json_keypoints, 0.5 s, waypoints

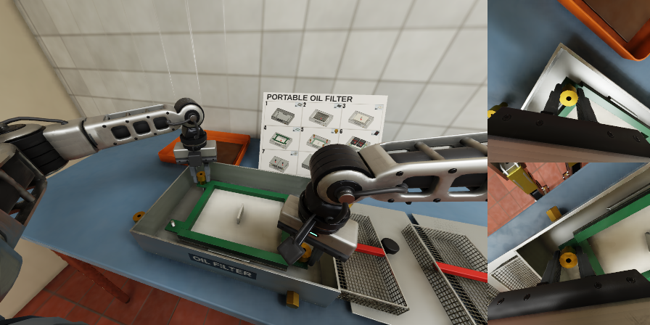R 314 -31 61, 1 0 -100, 23 97 0, 28. L 452 283 60, 0 0 -100, 43 -90 0, 28. Base. Head 19 36. Camera 123 29 401, 77 26 -58, 32 -95 0
{"right": {"points": [313.3, -31.5, 180.9, 308.5, -54.5, 60.8, 319.7, -8.0, 60.9]}, "left": {"points": [451.8, 283.0, 180.4, 462.2, 261.7, 60.4, 441.6, 304.5, 60.4]}, "base": [0.0, 0.0, 0.000], "head": [0.331, 0.621]}

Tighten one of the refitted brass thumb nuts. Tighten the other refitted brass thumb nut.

{"right": {"points": [312.9, -32.0, 180.9, 305.7, -38.0, 60.8, 321.1, -25.2, 60.9]}, "left": {"points": [451.5, 282.1, 180.3, 449.9, 272.4, 60.3, 453.5, 292.0, 60.4]}}
